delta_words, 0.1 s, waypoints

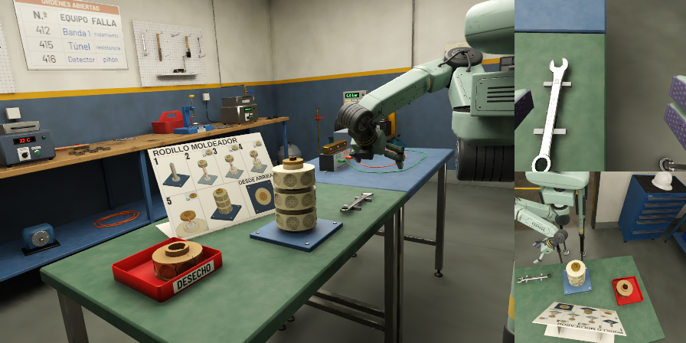R 365 243 1082, 47 63 62, 80 0 -60, 120. Base. Camera 1213, -2 22 98, 100 8 0

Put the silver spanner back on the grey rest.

done
